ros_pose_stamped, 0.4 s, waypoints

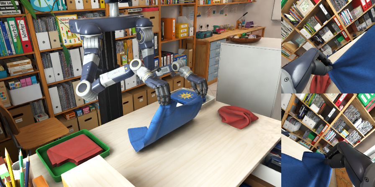R 644 -165 291, 44 -3 -90, 89 -6 44, 0, tips 15 39 126, 22 52 126, 4 50 127, -13 47 121, -28 49 109. L 617 167 208, 39 -1 -92, -92 1 -39, 0, tips 16 -39 125, 22 -52 126, 5 -51 126, -12 -47 122, -28 -49 109. Base. Camera 1251 -853 717, -70 61 -38, 67 74 -5
right_pose: {position: {x: 0.6441, y: -0.1655, z: 0.2911}, orientation: {x: 0.712, y: 0.664, z: 0.154, w: 0.168}}
right_gripper: {position: 0.0000}
right_thumb: {thumb_x: 0.0152, thumb_y: 0.0391, thumb_z: 0.1255}
right_index: {index_x: 0.0220, index_y: 0.0519, index_z: 0.1261}
right_middle: {middle_x: 0.0040, middle_y: 0.0495, middle_z: 0.1268}
right_ring: {ring_x: -0.0125, ring_y: 0.0466, ring_z: 0.1212}
right_little: {little_x: -0.0276, little_y: 0.0489, little_z: 0.1091}
left_pose: {position: {x: 0.6167, y: 0.1673, z: 0.2078}, orientation: {x: -0.688, y: 0.698, z: -0.143, w: 0.140}}
left_gripper: {position: 0.0000}
left_thumb: {thumb_x: 0.0156, thumb_y: -0.0388, thumb_z: 0.1250}
left_index: {index_x: 0.0217, index_y: -0.0524, index_z: 0.1263}
left_middle: {middle_x: 0.0051, middle_y: -0.0511, middle_z: 0.1257}
left_ring: {ring_x: -0.0125, ring_y: -0.0469, ring_z: 0.1220}
left_little: {little_x: -0.0277, little_y: -0.0493, little_z: 0.1092}
base: {forward: 0.0000, left: 0.0000, turn_left: 0.000}

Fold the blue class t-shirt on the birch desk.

right_pose: {position: {x: 0.6447, y: -0.1652, z: 0.3395}, orientation: {x: 0.703, y: 0.659, z: 0.182, w: 0.195}}
right_thumb: {thumb_x: 0.0193, thumb_y: 0.0761, thumb_z: 0.1070}
right_index: {index_x: 0.0190, index_y: 0.0323, index_z: 0.1171}
right_middle: {middle_x: 0.0050, middle_y: 0.0373, middle_z: 0.1198}
right_ring: {ring_x: -0.0125, ring_y: 0.0464, ring_z: 0.1211}
right_little: {little_x: -0.0277, little_y: 0.0492, little_z: 0.1090}
left_pose: {position: {x: 0.6260, y: 0.1671, z: 0.2479}, orientation: {x: -0.681, y: 0.691, z: -0.173, w: 0.169}}
left_thumb: {thumb_x: 0.0198, thumb_y: -0.0737, thumb_z: 0.1073}
left_index: {index_x: 0.0189, index_y: -0.0314, index_z: 0.1168}
left_middle: {middle_x: 0.0051, middle_y: -0.0408, middle_z: 0.1203}
left_ring: {ring_x: -0.0125, ring_y: -0.0473, ring_z: 0.1220}
left_little: {little_x: -0.0275, little_y: -0.0501, little_z: 0.1091}
